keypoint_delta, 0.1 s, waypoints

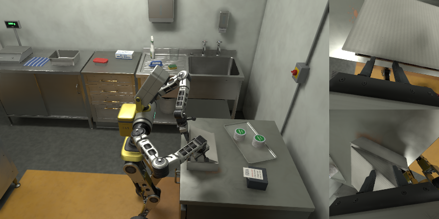R 220 1177 1103, 9 94 34, -82 27 -51, 48. L 158 1195 1314, 31 95 -2, -8 0 -100, 48. Base. Camera 1308, 0 59 81, 100 0 0

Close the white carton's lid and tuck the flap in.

R499511501496501496504499501 L498514501501499499499501499 B500500500
